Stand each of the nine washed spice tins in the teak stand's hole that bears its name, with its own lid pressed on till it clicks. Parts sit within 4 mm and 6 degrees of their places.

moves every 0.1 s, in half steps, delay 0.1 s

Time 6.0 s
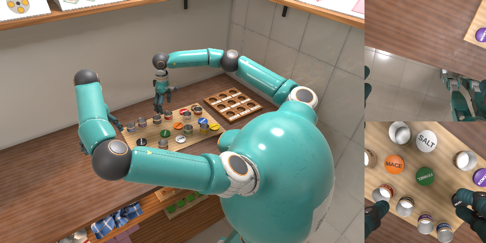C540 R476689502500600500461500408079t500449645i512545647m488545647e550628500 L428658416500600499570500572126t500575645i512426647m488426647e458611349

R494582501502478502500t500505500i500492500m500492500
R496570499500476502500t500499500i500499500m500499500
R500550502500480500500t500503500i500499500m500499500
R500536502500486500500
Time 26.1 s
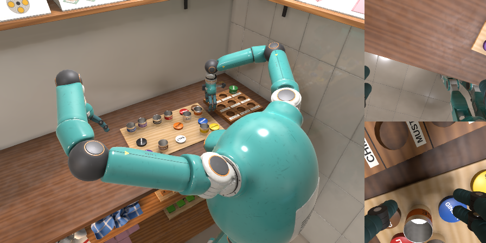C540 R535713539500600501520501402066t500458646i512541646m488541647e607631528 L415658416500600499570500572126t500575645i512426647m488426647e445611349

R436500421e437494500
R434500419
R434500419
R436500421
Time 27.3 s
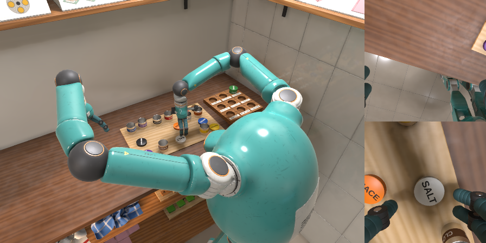C540 R496714491500600500520500402066t500458646i512541646m488541647e562632520 L415658416500600499570500572126t500575645i512426647m488426647e445611349

R496502497
hold
hold
R502518500t500504500i500496501m500496500
R504538499i500497501m500497500
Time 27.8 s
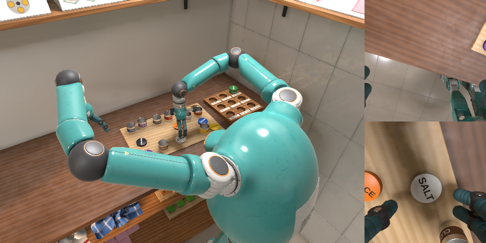C540 R496715491500600500520500402066t500458646i512541646m488541647e561633519 L415658416500600499570500572126t500575645i512426647m488426647e445611349

R502548500t500511498i500491499m500492499
R500546500t500503500i500498500m500498500
R500540500t500510498i500492499m500491499
R500532500t500497500i500502500m500501500
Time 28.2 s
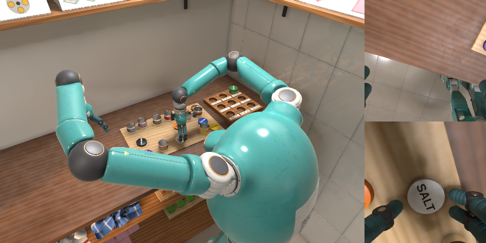C540 R496724490500600500520500402053t500465645i512535646m488536646e559638520 L415658416500600499570500572126t500575645i512426647m488426647e445611349

R500524500i500502500
R500516500t500494501
hold
hold
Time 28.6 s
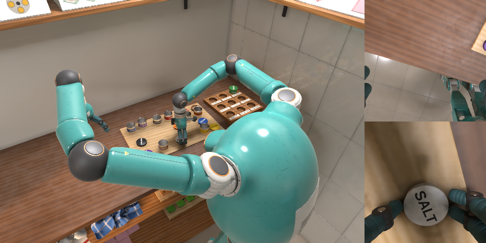C540 R496729490500600500520500402055t500463645i512536646m488536646e558641520 L415658416500600499570500572126t500575645i512426647m488426647e445611349

hold
Rt500504500i500496501m500496501
Rt500505500
Rt500505500i500495500m500495500
Rt500505500i500495500m500495500
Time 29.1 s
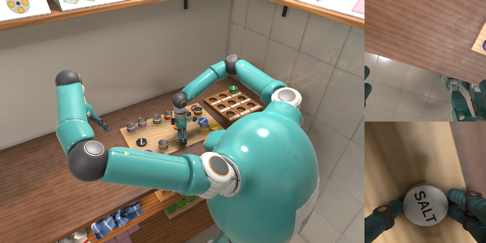C540 R496729490500600500521500402052t500465646i512534647m488534647e559641520 L415658416500600499570500572126t500575645i512426647m488426647e445611349

Rt500501500i500495500m500499500
Ri500499500
Rt500509498i500493499m500493499
Rt500519495i500487497m500486497
R500500502t500524492i500482495m500481495
R500488502t500522493i500482495
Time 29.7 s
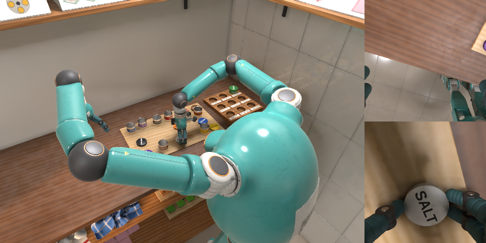C540 R496729490500600500521500402047t500468645i512532647m488533647e559641520 L415658416501600499570500572126t500575645i512426647m488426647e445611349

R501470504t500523493i500481495m500480495
R502454511500502500500
R506444523500504500500
R511442544500504500500
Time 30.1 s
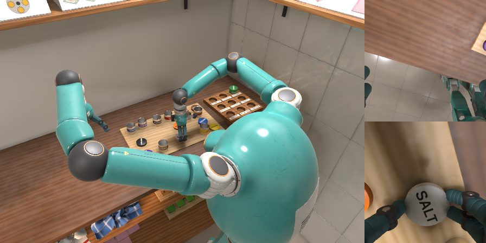C540 R496723492500600500520500402045t500469645i512531646m488532646e560638520 L415658416500600499570500572126t500575645i512426647m488426647e445611349

R514446565500504500500
R518462578e541478513
R521476584500504500500
R520488588500504500500
